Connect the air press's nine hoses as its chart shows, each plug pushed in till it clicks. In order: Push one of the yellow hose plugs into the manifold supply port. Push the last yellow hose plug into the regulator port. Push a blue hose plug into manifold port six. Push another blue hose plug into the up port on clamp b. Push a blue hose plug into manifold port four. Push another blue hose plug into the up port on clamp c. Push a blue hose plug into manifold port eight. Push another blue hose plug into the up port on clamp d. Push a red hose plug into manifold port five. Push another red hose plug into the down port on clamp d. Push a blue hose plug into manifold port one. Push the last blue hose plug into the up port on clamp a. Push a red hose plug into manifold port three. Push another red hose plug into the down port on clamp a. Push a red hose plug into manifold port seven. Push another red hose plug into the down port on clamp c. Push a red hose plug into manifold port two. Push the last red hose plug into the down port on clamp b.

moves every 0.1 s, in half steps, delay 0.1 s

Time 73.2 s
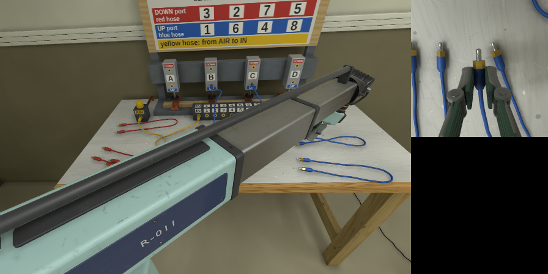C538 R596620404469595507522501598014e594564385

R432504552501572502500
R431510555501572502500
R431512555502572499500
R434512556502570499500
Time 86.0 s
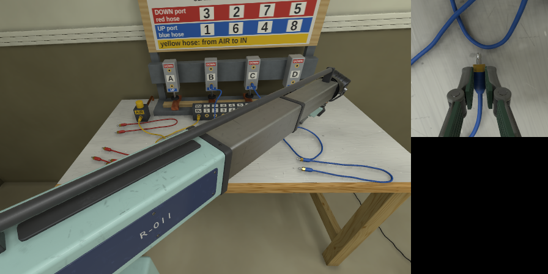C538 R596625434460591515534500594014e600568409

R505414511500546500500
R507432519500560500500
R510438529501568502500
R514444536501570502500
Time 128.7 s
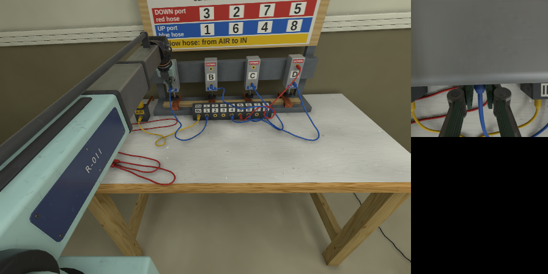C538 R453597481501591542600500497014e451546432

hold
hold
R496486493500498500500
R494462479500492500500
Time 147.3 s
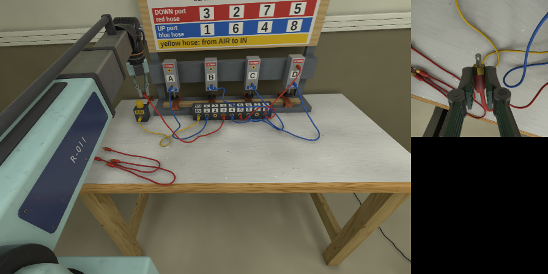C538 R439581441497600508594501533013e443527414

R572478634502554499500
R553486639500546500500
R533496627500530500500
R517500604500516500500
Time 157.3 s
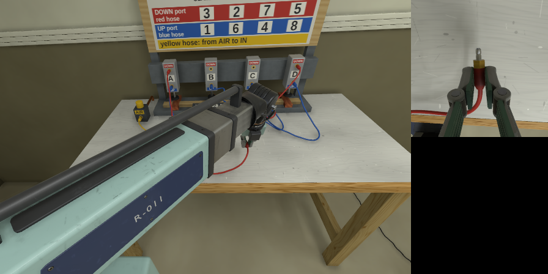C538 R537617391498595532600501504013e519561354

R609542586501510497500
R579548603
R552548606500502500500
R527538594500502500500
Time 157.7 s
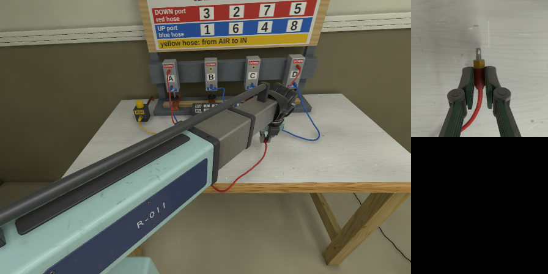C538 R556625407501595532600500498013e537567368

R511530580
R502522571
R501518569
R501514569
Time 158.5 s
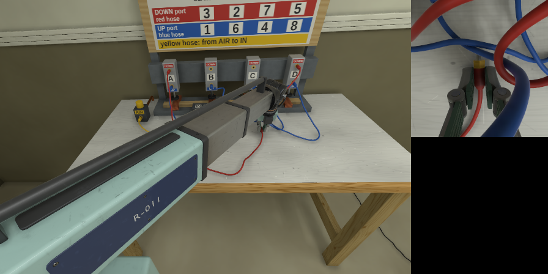C538 R558632436501595532600500497013e543574398

R501494569
R503490568
R500486563
R499490543
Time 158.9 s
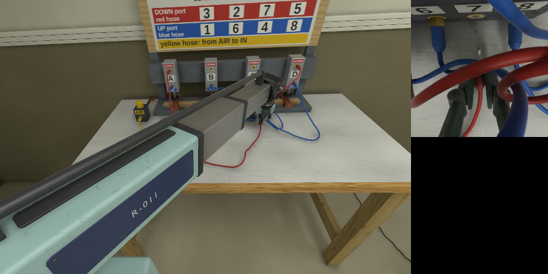C538 R559630448501595532600500497013e544573410

hold
hold
R498500501
hold
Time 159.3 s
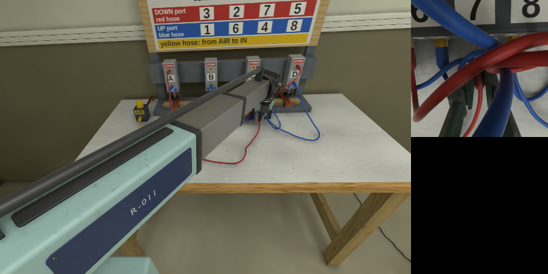C538 R559629451501595532600500497013e544572412

hold
hold
R500502509
R500502518
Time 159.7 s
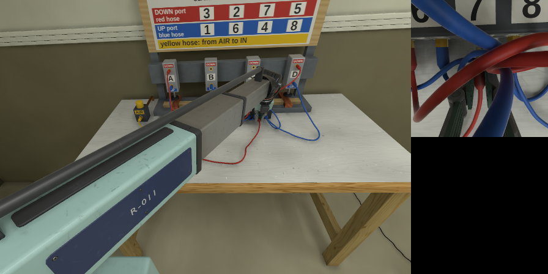C538 R559629451501595532600500497013e544572412

R501504524
R501502524
R501500524
R499500525
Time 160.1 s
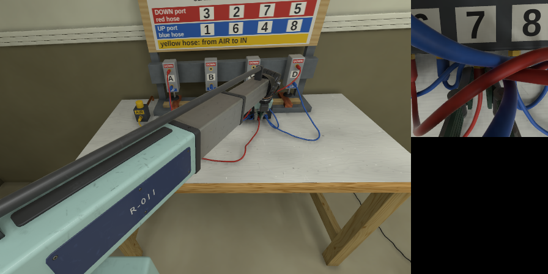C538 R559630455501595532600500497013e545573416

R500502531
R500502531
R501502529
R502502521
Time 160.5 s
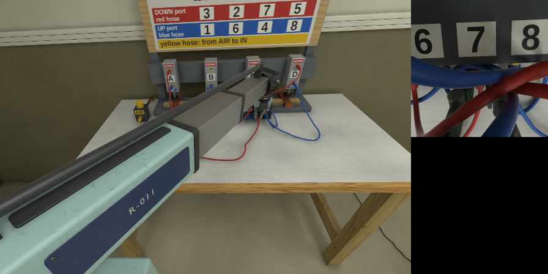C538 R559630457501595531600500497013e545573420

R502502508504500500500
R501502502
R500502500
hold
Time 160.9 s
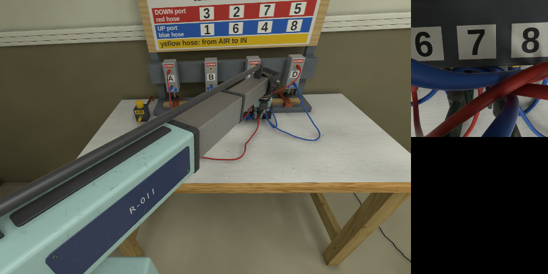C538 R559630457501595532600500497013e545573418

hold
R500500500
hold
hold
hold
R500500500500500500514
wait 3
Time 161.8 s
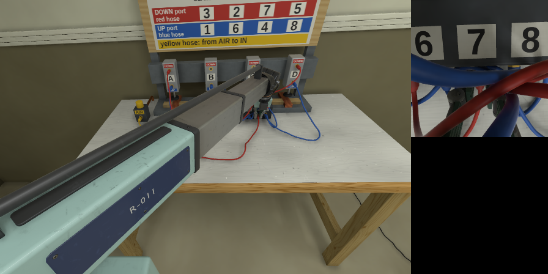C538 R559630457501595533600500497018e545573418

hold
hold
R499496494
R499484467
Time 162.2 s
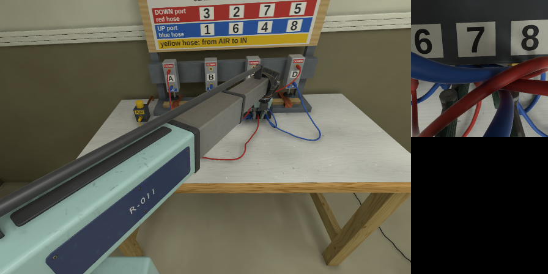C538 R559630457501595532600500497026e545573418

R497470432500500500505
R497458392
R493454367500498500500
R489456353500492500500
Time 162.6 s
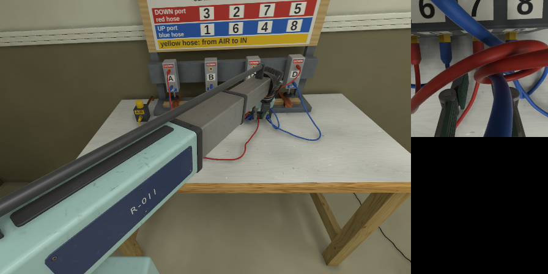C538 R559624443501595533600500497032e544567401

R469462359500480500500
R436470373502462499500
R398482401503448501500
R368494430503442501500
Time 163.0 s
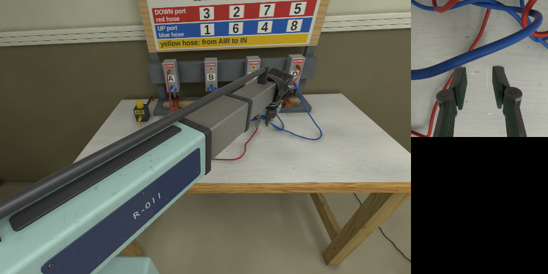C538 R551617419496594533599500513032e536562378

R353502453504438503500
R346504466504438503500
R343504469504438503500
R344506471504438504500
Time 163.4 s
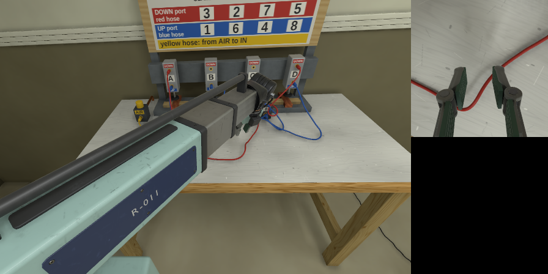C538 R525617410483593531587500549032e518562371

R343506469504436504500
R343506469503436505500
R343508469503438505500
R344512471503438505500
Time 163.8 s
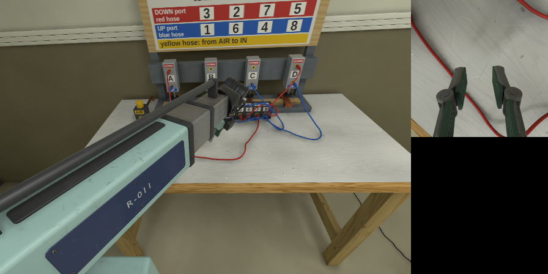C538 R499618405471592525565499576032e504563369

R355520475503442505500
R379536483500452504500
R415542491500466504500
R456530498499482503500
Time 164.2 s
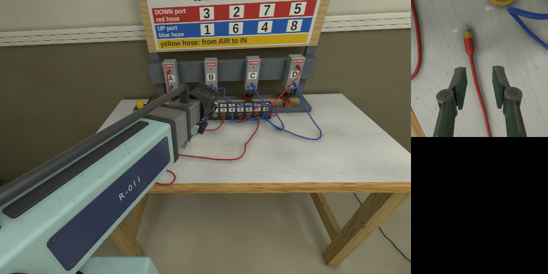C538 R473622400461591514534499594032e486566369

R485512501
hold
hold
hold
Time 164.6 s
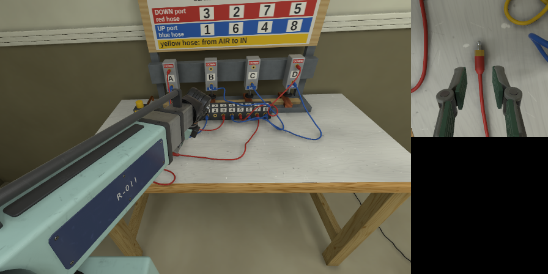C538 R467625400459591511526500597032e482570371

R500500500
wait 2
R487518505
R477536507
R475546508
R480542505
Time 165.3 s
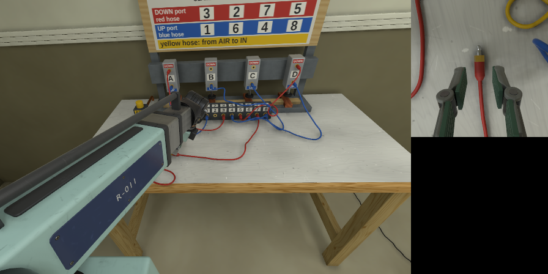C538 R465630401459591511526500597032e480572371

R490530503
R496520502
hold
R500504500500500500468
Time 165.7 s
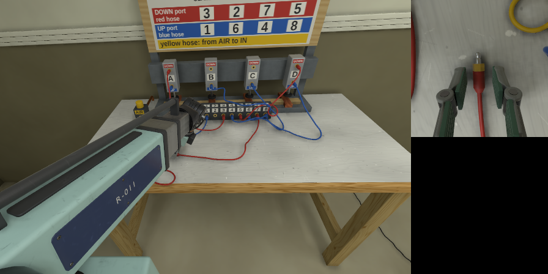C538 R463635401459591511526500597032e478578372

hold
hold
hold
hold
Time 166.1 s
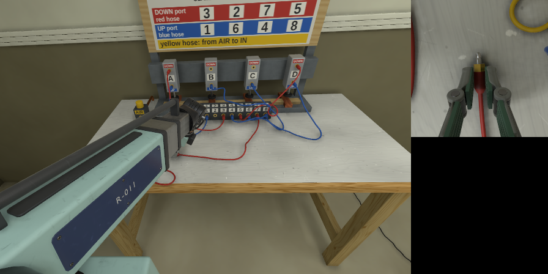C538 R463635401459591511526500597013e478578372

hold
R500470500500504500500
R503436501500510500500
R513396507500522500500
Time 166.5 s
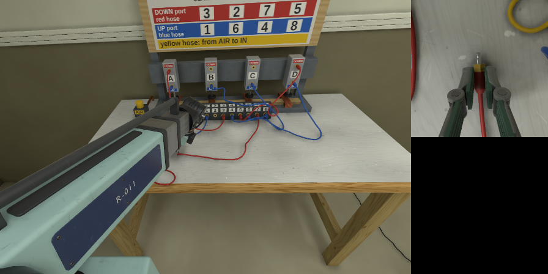C538 R463632402460591511527500596013e478577372

R528376515501534502500
R557376534501542502500
R587392548501546502500
R610416563500548500500
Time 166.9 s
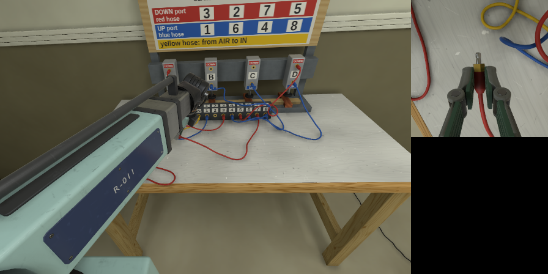C538 R470611405463591520547500588013e481560370

R626436571500548500500
R632446574500548500500
R634450574500548500500
R634448574500548500500
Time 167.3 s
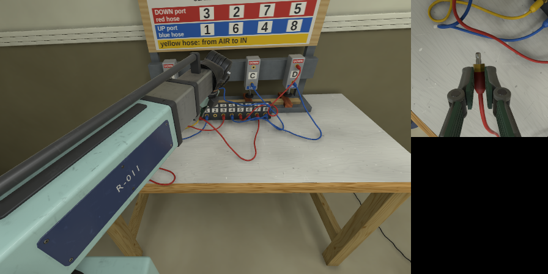C538 R492599418470591530571501571013e496549377

R633450572502548499500
R633448572501548497500
R631450573499546498500
R631450573500546500500
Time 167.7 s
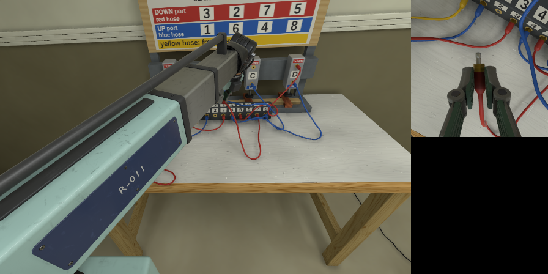C538 R516590431480591537589500546013e513541387

R632450574502546499500
R627452579502548499500
R618456591499546498500
R596466610499542498500
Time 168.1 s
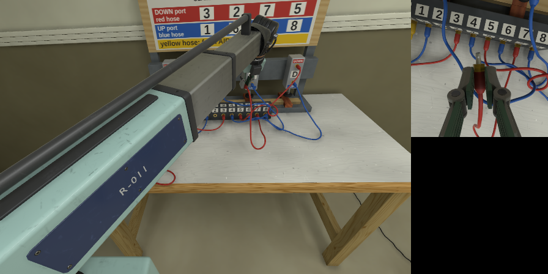C538 R540581445492591542598500519013e529533398

R574476624500536500500
R543488620502524499500
R519496600502514499500
R507502562
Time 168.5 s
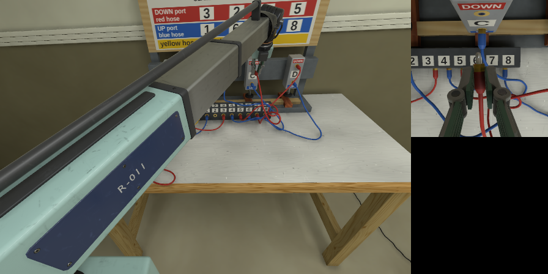C538 R552577466500591542600500499013e539528419

hold
R500500504
hold
hold
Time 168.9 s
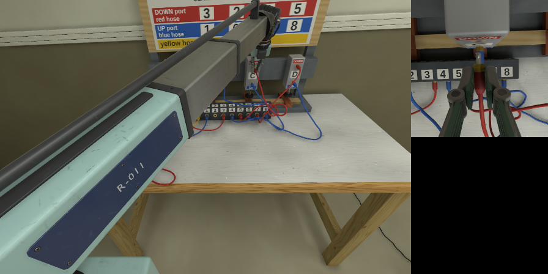C538 R553577471501591542600500497013e539528426

hold
hold
hold
hold
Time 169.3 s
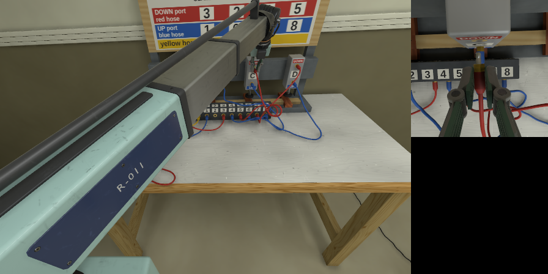C538 R553577471501591542600500497013e539528426

hold
hold
hold
R503500510
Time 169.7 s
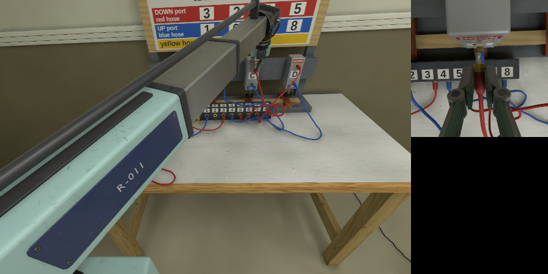C538 R553577471501591542600500497013e539528426

R503500519
R504500525
R501500524
R501500524
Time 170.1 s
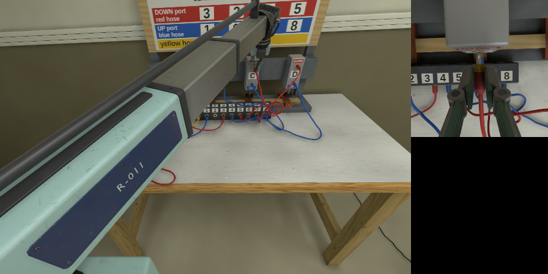C538 R553577475501591542600500497013e540528430

R501500524
R500500527
R501500529
hold
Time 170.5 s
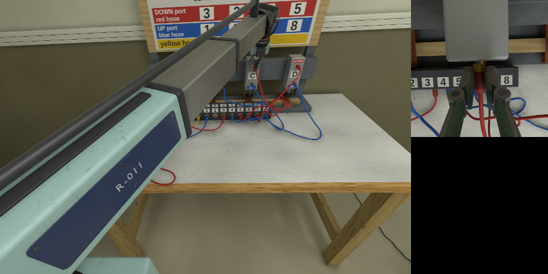C538 R553577478501591541600500497013e540528433

hold
R501500506
R500500500
R499500498
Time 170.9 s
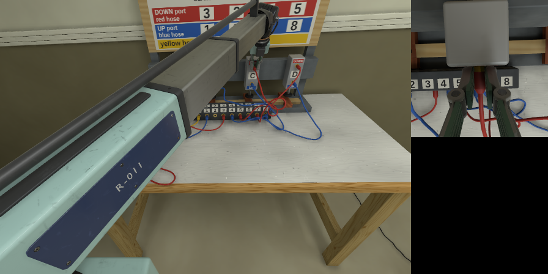C538 R553577478501591541600500497013e540528434

hold
hold
R500500500500500500514
hold
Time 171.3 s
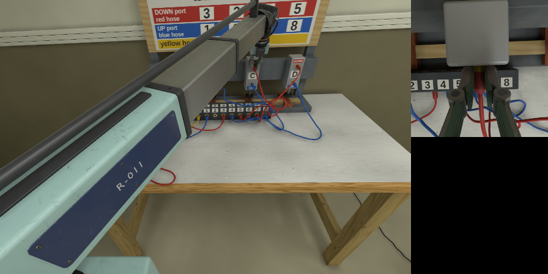C538 R553577478501591542600500497015e540528433

hold
hold
R498486492500498500500
R493462477500496500500
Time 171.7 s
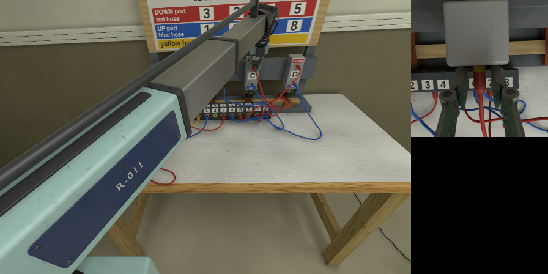C538 R553577478501591542600500497027e540528433

R470450455498490501505
R434460432498480501500
R400486423498472501500
R380516422497468499500
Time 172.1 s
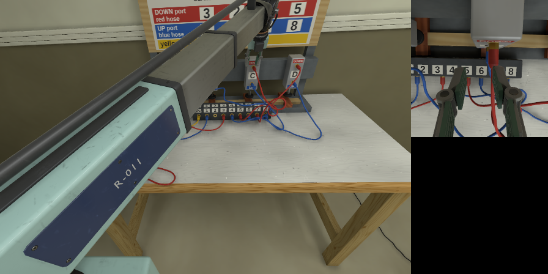C538 R546570470498591542600500505032e537522426

R373538426497466499500
R370548429497466499500
R369548427497466499500
R369548427497466499500
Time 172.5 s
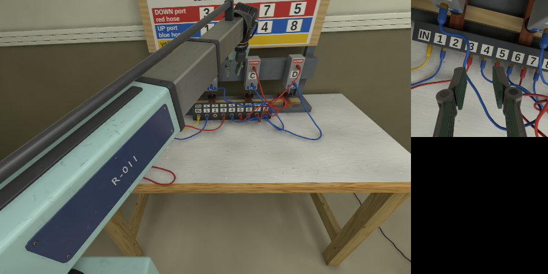C538 R523576456490592539597499526032e520526413

R370548429496464500500
R370548429496464500500
R372548428497464499500
R372548428498466501500
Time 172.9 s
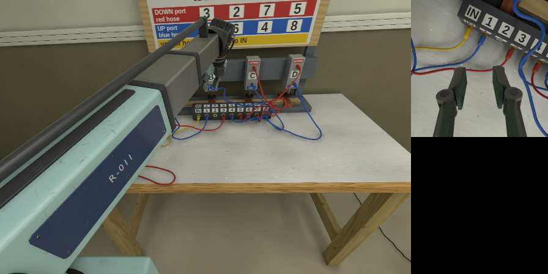C538 R496586441482592533587499549032e497536399

R372548428498466501500
R370550429497464499500
R370548429497464499500
R372548428497464499500
